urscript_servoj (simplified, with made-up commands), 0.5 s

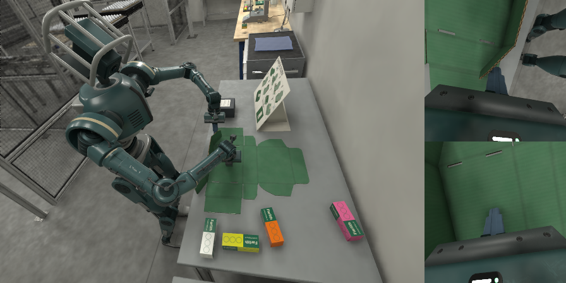R joints 59 23 -73 79 77 -68 -41, 503 -18 898, 2 43 -90, 100 -1 1, 0. L joints 66 52 -84 110 80 -72 -35, 408 168 926, -2 -24 -97, -100 2 1, 0. Torso joints 477. Base. Camera 572 -685 1701, -16 70 -69, 99 11 -11
right: servoj([1.0255, 0.4016, -1.2734, 1.3777, 1.3470, -1.1825, -0.7128])
right: rq_move(255)
left: servoj([1.1522, 0.9018, -1.4629, 1.9123, 1.4016, -1.2562, -0.6031])
left: rq_move(255)
set_torso([0.477])
set_base([0.000, 0.000, 0.0000])

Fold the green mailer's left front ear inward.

right: servoj([1.0119, 0.3897, -1.2844, 1.3515, 1.3452, -1.1766, -0.7248])
left: servoj([1.1460, 0.6819, -1.4216, 1.7061, 1.4287, -1.2262, -0.6194])
set_base([0.000, 0.000, 0.0001])
